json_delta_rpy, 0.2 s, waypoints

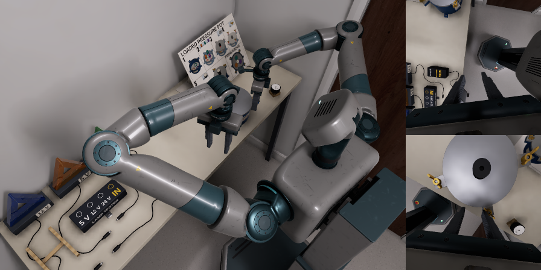R 523 -264 109, 0 -1 -100, 55 -84 0, 51. L 337 135 328, 0 0 -100, -89 -46 0, 50. Base. Camera -99 547 1189, 47 -37 -80, -63 -78 -1

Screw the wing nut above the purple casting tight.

{"right": {"position": {"x": 36.1, "y": 5.9, "z": 0.0}, "rotation": {"roll": 0.3, "pitch": -0.5, "yaw": 0.0}, "grip": 0.39}, "left": {"position": {"x": 0.8, "y": 1.0, "z": -0.1}, "rotation": {"roll": 0.2, "pitch": 0.1, "yaw": 0.1}}, "base": {"forward": 0.2, "left": 0.8, "turn_left": 0.0}}
